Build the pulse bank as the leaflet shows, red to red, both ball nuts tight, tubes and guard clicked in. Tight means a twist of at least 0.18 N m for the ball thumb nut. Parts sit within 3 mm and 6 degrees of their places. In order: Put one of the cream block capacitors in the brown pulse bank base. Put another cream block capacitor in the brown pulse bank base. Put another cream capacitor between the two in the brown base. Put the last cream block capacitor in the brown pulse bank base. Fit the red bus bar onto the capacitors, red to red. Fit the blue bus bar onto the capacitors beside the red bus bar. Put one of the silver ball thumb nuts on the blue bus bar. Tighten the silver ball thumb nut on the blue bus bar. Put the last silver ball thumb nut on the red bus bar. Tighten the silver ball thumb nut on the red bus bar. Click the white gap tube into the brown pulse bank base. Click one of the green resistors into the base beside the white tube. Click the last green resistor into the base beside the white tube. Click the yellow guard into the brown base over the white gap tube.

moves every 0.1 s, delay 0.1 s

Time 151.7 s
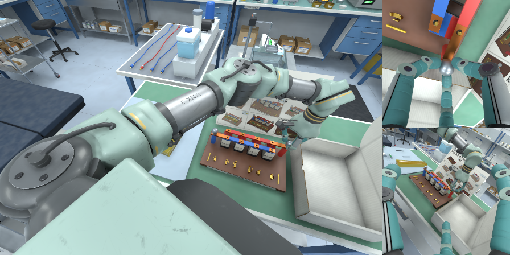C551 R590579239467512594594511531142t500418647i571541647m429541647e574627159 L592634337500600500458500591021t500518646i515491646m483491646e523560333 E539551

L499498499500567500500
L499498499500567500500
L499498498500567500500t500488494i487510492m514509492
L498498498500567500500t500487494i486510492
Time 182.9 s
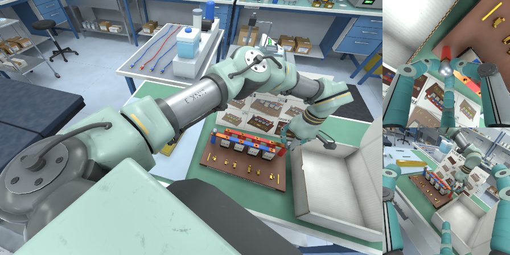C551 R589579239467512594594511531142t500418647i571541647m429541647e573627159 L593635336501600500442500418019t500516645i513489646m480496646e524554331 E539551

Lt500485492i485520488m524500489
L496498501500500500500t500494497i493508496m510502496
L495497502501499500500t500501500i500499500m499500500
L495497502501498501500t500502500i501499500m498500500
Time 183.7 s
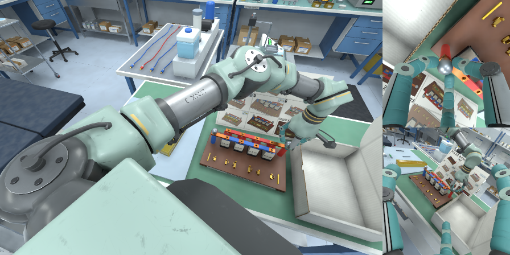C551 R589579239467512594594511531142t500418647i571541647m429541647e574627159 L592635337500600500445500417027t500520646i518488647m478494646e525554331 E539551

Lm501495501
Lt500502501
Li500501501m501498501
hold
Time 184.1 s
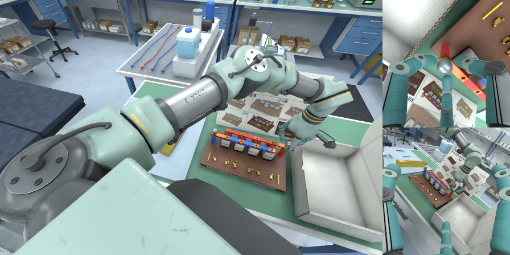C551 R590579239467512594594511531142t500418647i571541647m429541647e574627159 L592635337500600500446500416036t500526646i523486646m477488647e525554331 E539551

Lm500499500
L498499499
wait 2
L498488499
L496477500500499500500t500503500i503498500m497498500
L482472505500494499500t500506500i506497500m495497500
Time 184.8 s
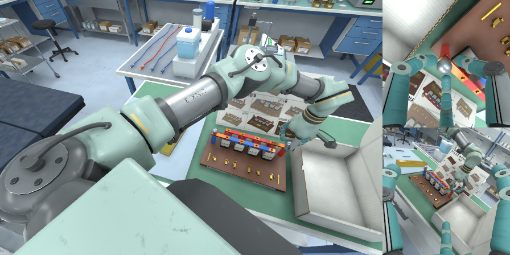C551 R590579239467512594594511531142t500418647i571541647m429541647e574627159 L592633337500600500446500416036t500526647i522487647m477487647e524553331 E539551

L464475510500486499500
L445482515500478499500
L433487516500471500500
L428493516500466500500
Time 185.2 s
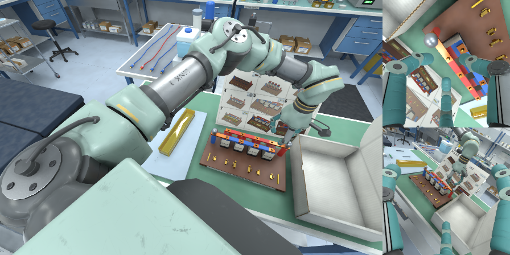C551 R589579239467512594594511531142t500418647i571541647m429541647e574627159 L579625341501600501462501407047t500532647i528484647m473484647e514544341 E539551

L427495514500463500500
L430497511500462499500
L433498508500462499500
L436498507500461499500
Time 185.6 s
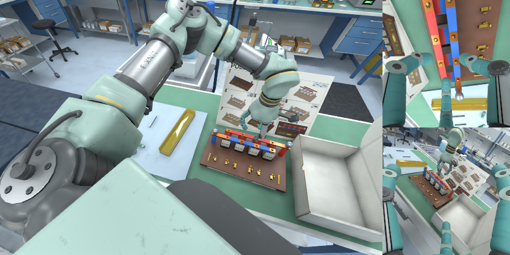C551 R590579239467512594594511531142t500418647i571541647m429541647e574627159 L554624346501600502507502400048t500532647i528484647m472484647e491538354 E539551

L438499506500461500500
L439500505500461500500
L441501504500461499500
L442501502500461499500
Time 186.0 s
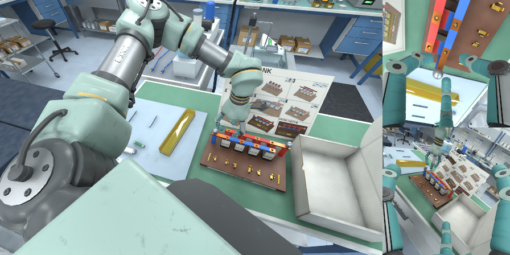C551 R590579239467512594594511531142t500418647i571541647m429541647e574627159 L532624348501600503553502415048t500532647i528484647m472484647e470537359 E539551

L443501501500462499500
L443501500500462499500
L444502500500462499500
L444503499500461499500
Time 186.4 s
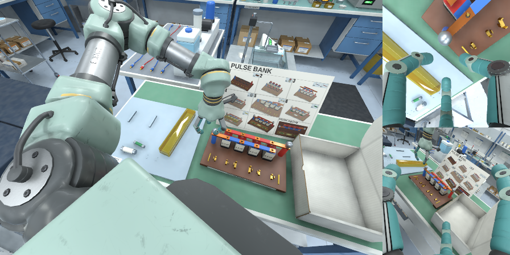C551 R590579239467512594594511531142t500418647i571541647m429541647e574627159 L512625349502600503586500449048t500532647i528484647m472484647e449539361 E539551

L444503499500461499500
L444503498500462498500
L444504497500462498500
L443505495500462498500
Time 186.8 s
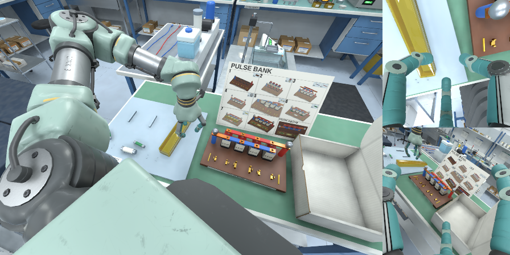C551 R590579239467512594594511531142t500418647i571541647m429541647e575627159 L492626349502600504600498495048t500532647i528484647m472484647e427544357 E539551

L442505495500462498500
L440506494500462498500
L439507493499462498500
L436509491499462498500
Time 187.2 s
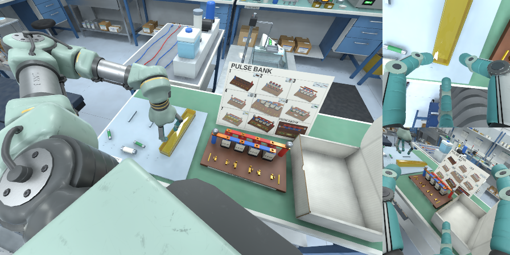C551 R590579239467512594594511531142t500418647i571541647m429541647e575627159 L471629348503600505591495542048t500532647i528484647m472484647e404551345 E539551

L434510491500462499500
L432513490500463499500
L432516490500465498500
L438520489500470498500
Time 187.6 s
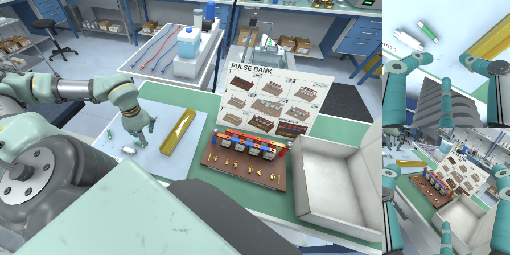C551 R590579240467512594594511531142t500418647i571541647m429541647e575627159 L447633345503600506561494579048t500532647i528484647m472484647e382559323 E539551

L447522490500475499500e475513443
L463523492500482500500e486512462
L477521496500487500500
L489514498500493500500
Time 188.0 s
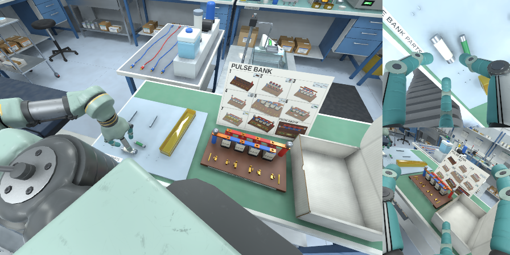C551 R591579240467512594594511531142t500418647i571541647m429541647e576627160 L429641343503600506535493593048t500532647i528484647m472484647e372565302 E539551

L496506499
hold
hold
hold
hold
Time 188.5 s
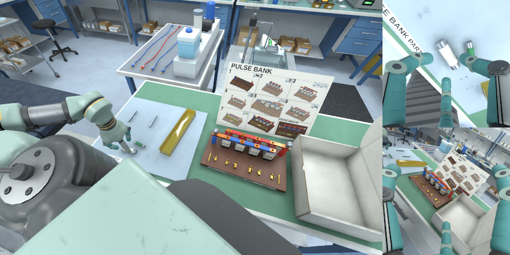C551 R590579240467512594594511531142t500418647i571541647m429541647e575627159 L427644342503600506531493595048t500532647i528484647m472484647e371566299 E539551

hold
L501499499
hold
L501499499
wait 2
L500504498
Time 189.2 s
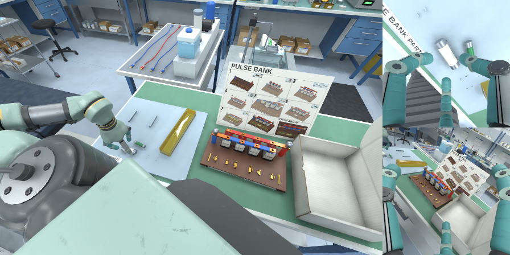C551 R590579240467512594594511531142t500418647i571541647m429541647e575627159 L428644342502600506531493595048t500532647i528484647m472484647e371566300 E539551

L500509498e501496505
L500516498500499500500e502494509
L500519497e503492512
L500518498e504495512
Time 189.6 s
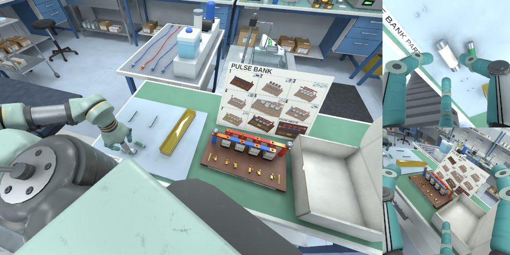C551 R590579240467512594594511531142t500418647i571541647m429541647e575627159 L428647342502600506531493595048t500532647i528484647m472484647e372565301 E539551

L500514498e503493511
L500510499e503496509
L500506499e503495508
hold
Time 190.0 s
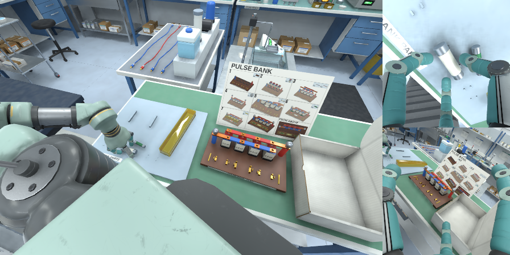C551 R590579240467512594594511531142t500418647i571541647m429541647e575627159 L428653342502600506530493595048t500532647i528484647m472484647e373563305 E539551

hold
hold
Lt500495500i495502500m504502500
Lt500494500i495503500m505503500
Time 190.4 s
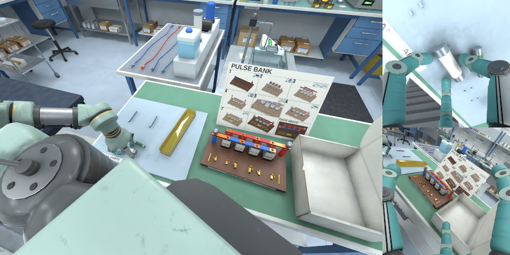C551 R590579240467512594594511531142t500418647i571541647m429541647e575627159 L428655342502600506530493595048t500532647i528484647m472484647e373562306 E539551

Lt500494500i495503500m505503500
Lt500494500i495503500m505503500
Lt500494500i495503500m505503500
Lt500494500i495503500m505503500
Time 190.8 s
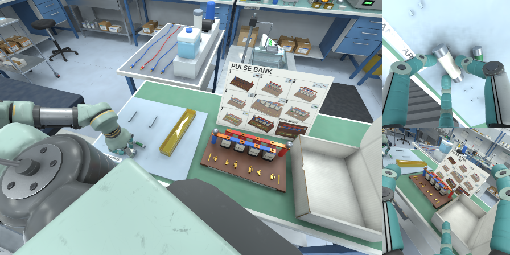C551 R590579240467512594594511531142t500418647i571541647m429541647e575627159 L428655342502600506530493595034t500524647i522488647m478488647e373562306 E539551

Lt500500499i494503499m505503499
Li494504499m501501499
Lt500500499i494504499
Li499501499m501501499
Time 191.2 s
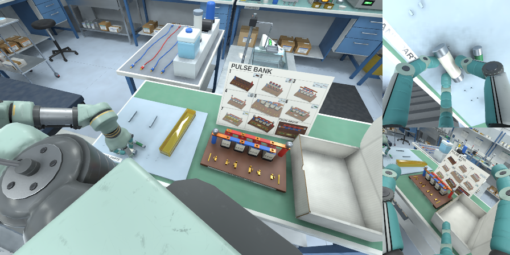C551 R590579240467512594594511531142t500418647i571541647m429541647e575627159 L428655342502600506530493595028t500525647i517490647m481489647e373562306 E539551

L500499499t500484493i483510490m518511490
Lt500470484i468519474m534519476
Lt500462475i461524461m539523463
Lt500464476i469522467m531522468
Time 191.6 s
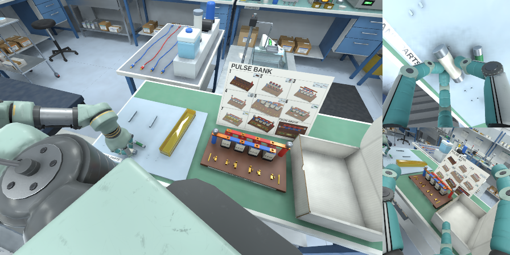C551 R590579240467512594594511531142t500418647i571541647m429541647e575627159 L428655342502600506530493595013t500522646i505491642m494491642e373563306 E539551

Lt500464476
Lt500465477i471523468
hold
hold
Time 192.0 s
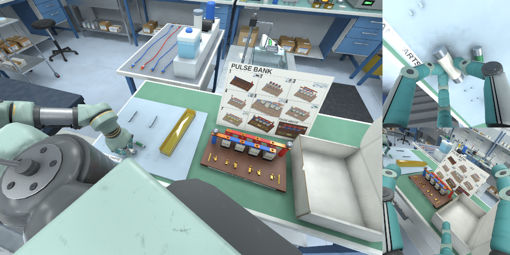C551 R590579240467512594594511531142t500418647i571541647m429541647e575627159 L428655342502600506530493595013t500521645i505490642m494490642e373563306 E539551

L501488499e498494498
L504479499e498489499
L517473498e504490510
L533474498
L551477499501501500500
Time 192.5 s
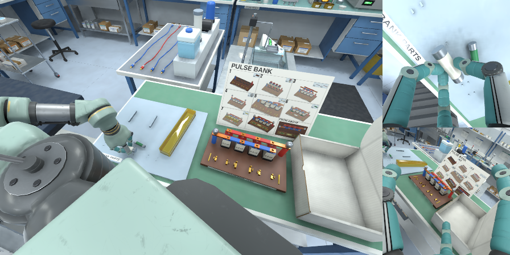C551 R590579240467512594594511531142t500418647i571541647m429541647e575627159 L430649342503600506530493595013t500521645i505490642m494490642e373560307 E539551

L561480499
L568483497500501500500
L571486496499501500500
L572488494499502500500
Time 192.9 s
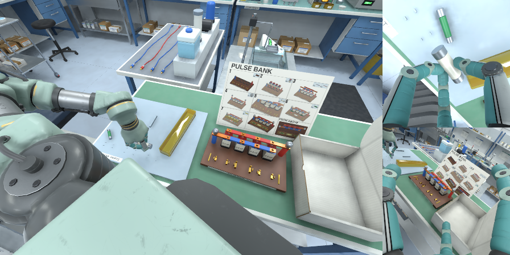C551 R590579240467512594594511531142t500418647i571541647m429541647e575627159 L450642341502600507531493595013t500521645i505490642m494490642e384558326 E539551

L572490492
L571492490500502499500
L571493489
L571494488500502499500
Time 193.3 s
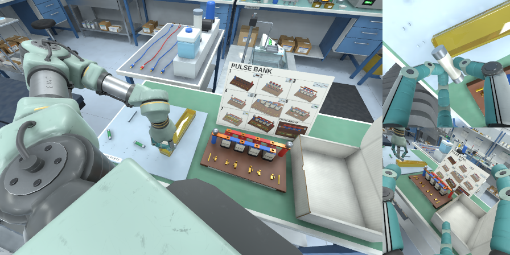C551 R590579240467512594594511531142t500418647i571541647m429541647e575627159 L476639339502600506533493594013t500521645i505490642m494490642e410556349 E539551

L571495487
L571497486500502499500e585501521
L570498484e582500514
L570500483500502499500e582502506
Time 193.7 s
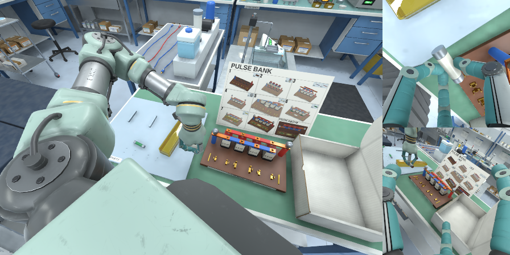C551 R590579239467512594594511531142t500418647i571541647m429541647e575627159 L502637334503600506535493594013t500521645i505490642m494490642e440557360 E539551

L569501481
L567504480
L564506480500501499500
L557509481
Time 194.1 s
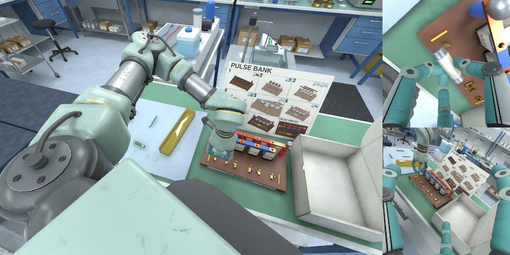C551 R590578239467512594594511531142t500418647i571541647m429541647e575627159 L527638328503600506536493593013t500521645i505490642m494490642e469558361 E539551

L548512483500501499500
L534515487
L521516491
L510512496
